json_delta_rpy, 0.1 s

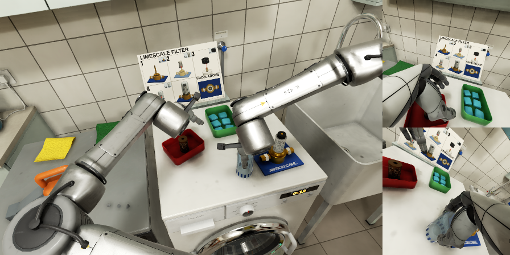R 533 179 84, 0 -1 -100, 96 -27 0, 49, tips 13 17 134, 25 80 135, 7 84 135, -12 77 131. L 671 331 184, 40 -56 -73, -82 -58 0, 60, tips 12 -13 134, 25 -89 136, 7 -89 135, -11 -89 132. Base. Camera 69 350 663, 75 -1 -66, -10 -99 -10

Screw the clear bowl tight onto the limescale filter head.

{"right": {"position": {"x": -0.3, "y": 0.1, "z": 2.4}, "grip": 0.33}}
